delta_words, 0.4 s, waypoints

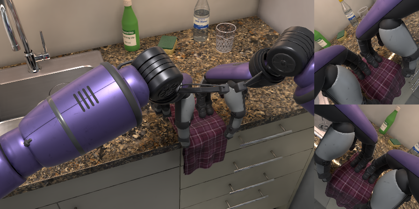R 154 683 672, -9 99 -10, -48 4 88, 86, tips 26 26 218, 41 137 219, 11 138 219, -17 70 116, -38 68 104. L 55 682 649, 13 99 -5, -5 -5 -100, 85, tips 26 -27 217, 41 -137 219, 11 -138 219, -17 -70 115, -37 -69 103. Camera 713, -3 67 74, 100 4 0

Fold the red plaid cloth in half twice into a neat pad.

R right 10 down 3 near 25 tipnear 1 cw 1 open 1t500499500i500500500m500500500r500500500l500500500 L right 10 down 4 near 23 tipnear 1 cw 1 open 2t500501500i500500500m500498501r500500501l501500500
